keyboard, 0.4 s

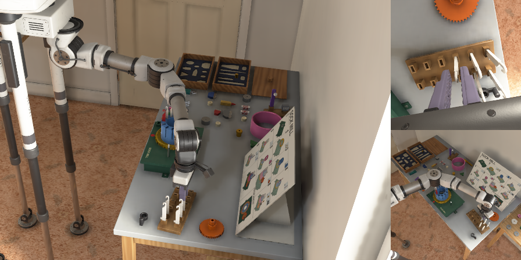R 23 1170 1225, 0 100 0, -27 0 -96, 16. Base. Camera 1272, 3 59 80, 100 -5 0

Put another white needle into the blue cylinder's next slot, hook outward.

> f1 x16
